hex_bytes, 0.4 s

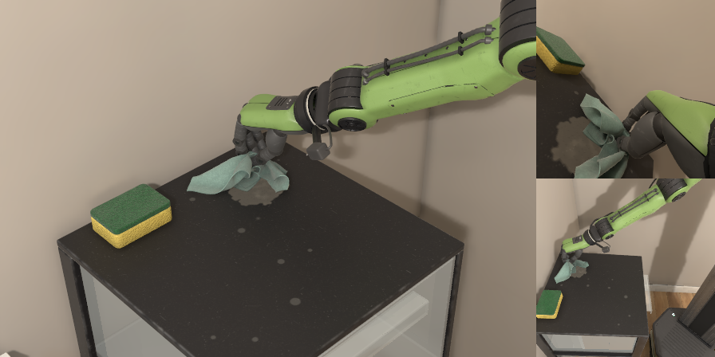R -38 751 1099, -22 93 28, -84 -33 43, 0, tips 18 42 123, 22 57 126, 3 48 126, -12 47 122. Camera 768, -1 58 81, 100 2 0

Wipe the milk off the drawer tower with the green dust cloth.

9256D87777DA85A702FFF800800800800800800800800800800800800
